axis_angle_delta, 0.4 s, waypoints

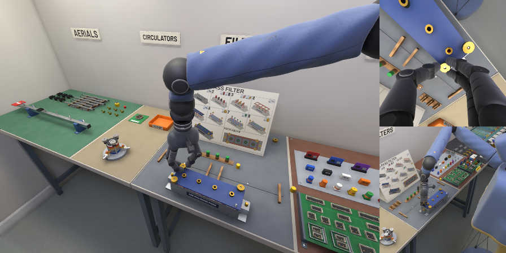R 562 193 86, 1 0 -100, -59 81 -1, 11, tips 0 -16 176, 15 16 177, -15 19 178. Camera 140 27 578, 78 27 -57, 32 -95 0

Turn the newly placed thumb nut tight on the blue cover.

position: -0.3 0.1 0.0; rotation: 0.01 0.00 -1.00 45.5; gripper: 0.0; thumb: 0.0 1.4 -0.6; index: 0.0 -0.8 -0.2; middle: 0.0 -1.3 -0.4
